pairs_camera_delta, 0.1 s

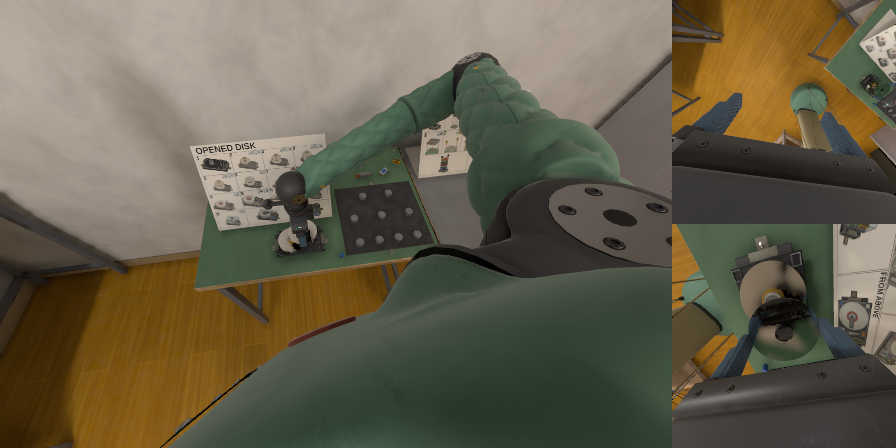R -112 19 797, -1 53 85, -15 -84 52, 94. L -679 -7 151, 0 53 85, 85 -44 28, 110. Base. Head -32 58. Camera 769, 1 -53 -85

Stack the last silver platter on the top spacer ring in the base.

R: position x=-27 y=+10 z=+0 rotation rx=+0.1 ry=-0.2 rz=+0.1 grip=-10 | L: position x=+0 y=+0 z=+0 | base forward=+0 left=+0 turn_left=+0.0 | head pan=+0.2 tilt=-0.1
